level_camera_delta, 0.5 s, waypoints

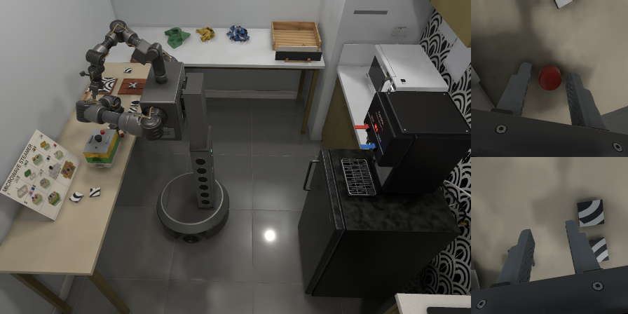R -898 1319 1661, -34 94 -1, -2 0 100, 36. L -739 1502 1498, -11 99 9, 61 0 79, 39. Base. Camera 1522, 0 76 65, 100 0 0

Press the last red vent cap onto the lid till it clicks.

R500500500 L500499500500500500461 B500500500
